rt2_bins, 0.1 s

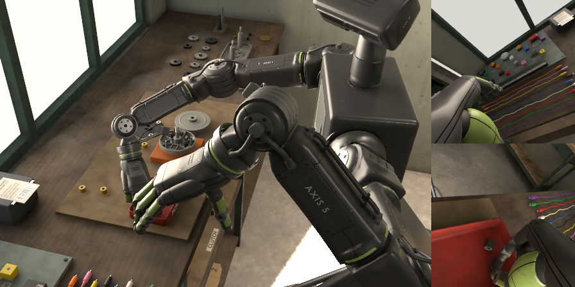R 522 -8 39, -1 0 -100, -47 88 0, 4, tips 15 33 124, 16 58 125, 7 44 64, -10 42 58, -21 41 52. L 327 441 457, 0 0 -100, -100 0 0, 96, tips 15 12 123, 21 -106 124, 4 -106 125, -13 -107 122, -28 -104 102. Base. Camera 227 951 976, 9 -80 -59, -99 -12 1

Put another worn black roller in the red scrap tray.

0 128 128 128 128 128 128 242 128 126 128 128 130 128 128 128 128 128 128 128 128 128 128 128 128 128 128 128 128 0 128 128 128 128 128 128 128 128 128 128 128 128 128 128 128 128 128 128
